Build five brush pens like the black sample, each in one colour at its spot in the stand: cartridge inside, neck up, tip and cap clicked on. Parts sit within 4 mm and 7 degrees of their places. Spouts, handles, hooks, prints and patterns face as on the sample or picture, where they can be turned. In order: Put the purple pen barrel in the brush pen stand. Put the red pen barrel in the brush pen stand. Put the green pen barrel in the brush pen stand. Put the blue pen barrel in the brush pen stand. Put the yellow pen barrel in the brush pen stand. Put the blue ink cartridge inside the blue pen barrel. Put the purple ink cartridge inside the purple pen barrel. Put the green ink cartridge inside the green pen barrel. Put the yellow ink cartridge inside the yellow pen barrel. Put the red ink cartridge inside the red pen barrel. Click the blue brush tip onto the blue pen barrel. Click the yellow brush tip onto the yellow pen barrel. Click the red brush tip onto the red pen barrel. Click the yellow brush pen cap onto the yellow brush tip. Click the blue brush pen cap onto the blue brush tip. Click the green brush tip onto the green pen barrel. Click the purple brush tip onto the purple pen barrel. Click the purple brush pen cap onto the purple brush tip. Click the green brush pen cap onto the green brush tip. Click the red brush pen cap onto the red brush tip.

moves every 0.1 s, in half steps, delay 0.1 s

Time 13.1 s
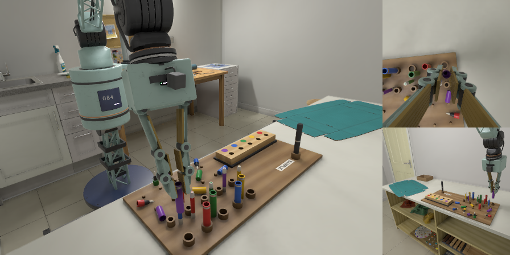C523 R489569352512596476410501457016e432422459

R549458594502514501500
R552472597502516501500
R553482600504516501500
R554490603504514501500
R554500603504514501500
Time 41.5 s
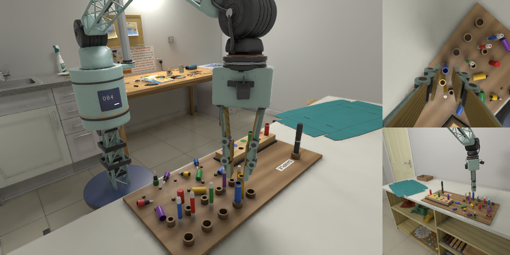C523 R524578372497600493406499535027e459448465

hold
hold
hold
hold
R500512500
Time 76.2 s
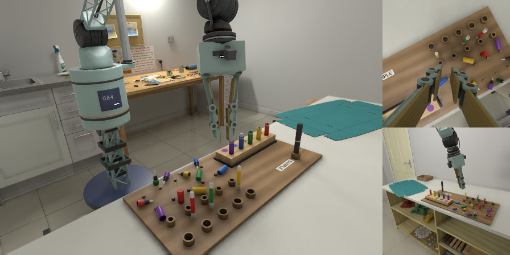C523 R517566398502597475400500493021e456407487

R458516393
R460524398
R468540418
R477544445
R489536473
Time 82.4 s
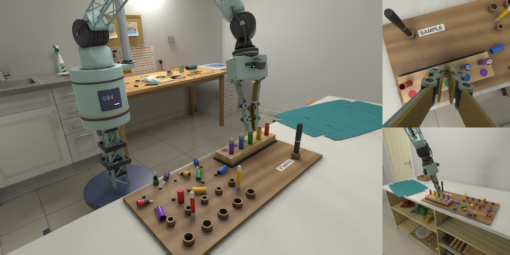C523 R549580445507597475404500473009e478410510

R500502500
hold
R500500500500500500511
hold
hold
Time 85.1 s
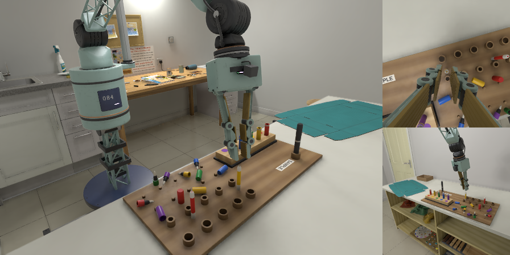C523 R527575389507597477404500472021e460421479

hold
hold
hold
R500510500
R500522500
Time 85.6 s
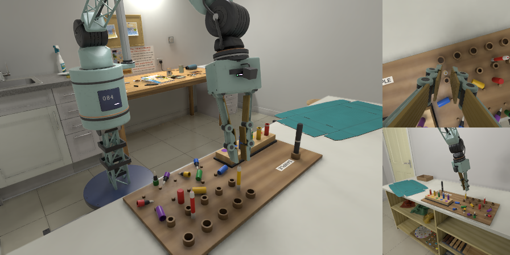C523 R527576389507597475404500473021e460421479

R501532498
R501534498
R500526500
R499516502
R499504502
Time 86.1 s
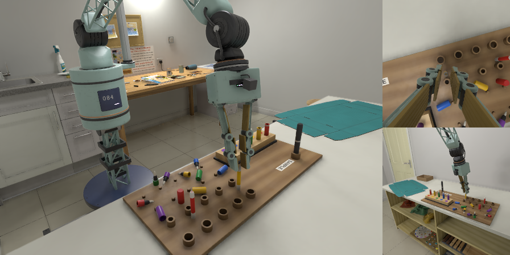C523 R528583389507597475404500473021e461426478

hold
hold
R500500500500500500488
hold
hold
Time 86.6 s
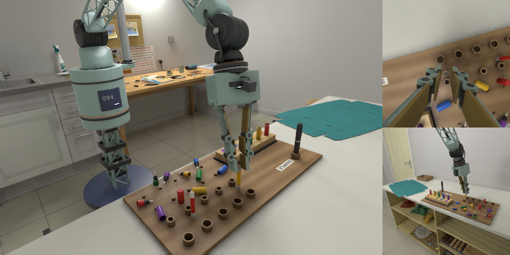C523 R527583389507597475404500473021e462426478

hold
hold
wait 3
R501490503
R505478508
R517460534
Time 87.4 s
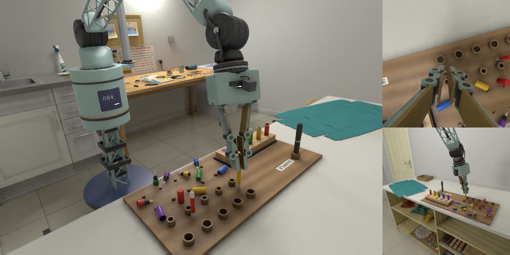C523 R528582389507597475404500473009e461426478

R529448560
R538442582
R544444590
R547452594
R546454595
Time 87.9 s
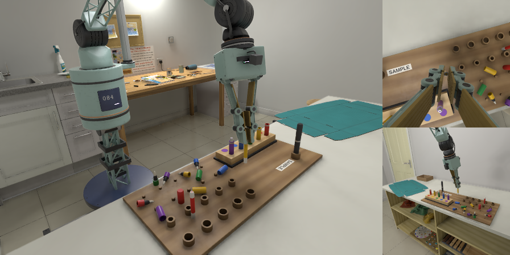C523 R535571404508596474404500472009e464413489

R546456595
R547460598
R549466601
R549470601
R549476601
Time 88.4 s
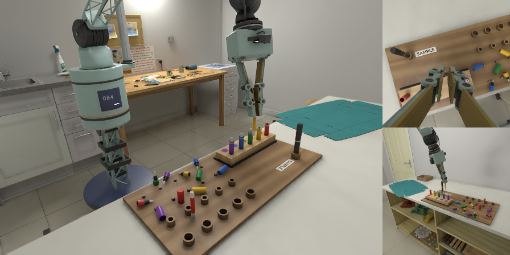C523 R548559432507596474404500473009e470402506

R547486598
R540502583
R531518562
R517524534
R506518513
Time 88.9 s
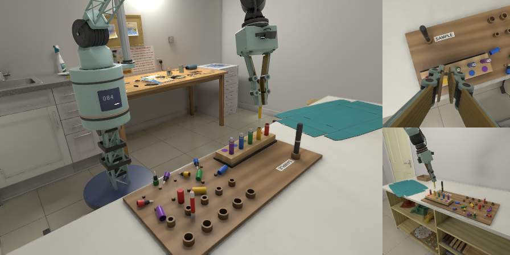C523 R559559452507596474404499473009e476399520

hold
hold
hold
hold
hold
R500506500
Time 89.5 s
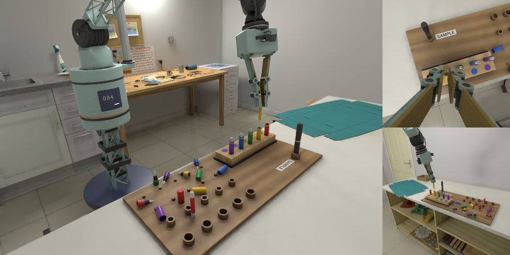C523 R559560453507597475404500473009e477400520

R500514500
R501518498
R500516500
R500516500
R500522500
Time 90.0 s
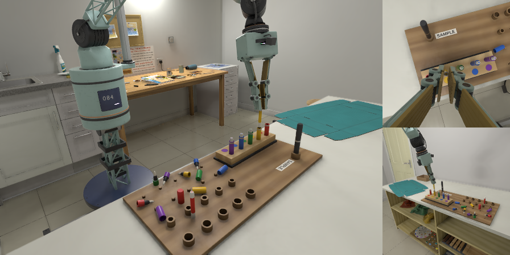C523 R559563453507597475404500473009e478402519

R500540500
R500556500
R500564500
R500560500
R500542500
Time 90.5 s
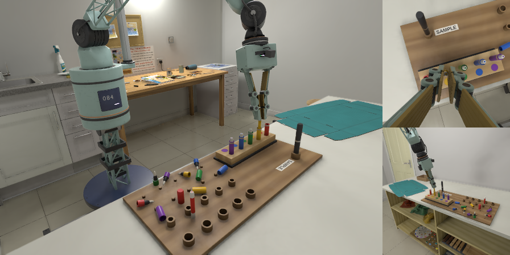C523 R559574453506597475404499473009e482409517

R500524500
hold
hold
hold
hold
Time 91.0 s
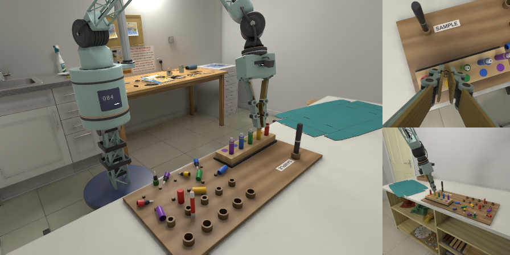C523 R559580453507597475404500473009e484412516

R500500500501500498511
hold
R500500500500500500500
hold
hold
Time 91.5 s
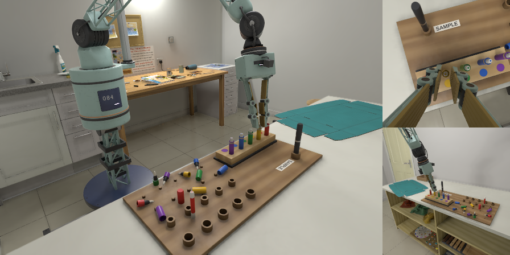C523 R559580453507597475404500473020e484412515

hold
R500488500
R497472497
R488444485
R479426471
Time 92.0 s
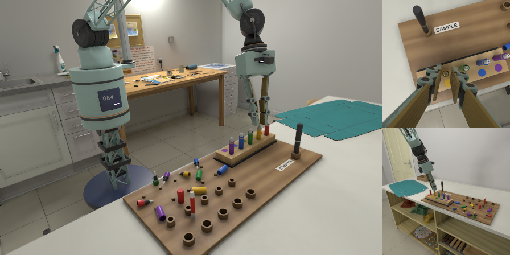C523 R558576453507597475404500472021e483411516

R465422449
R452434434
R444456420
R440470414
R436482411
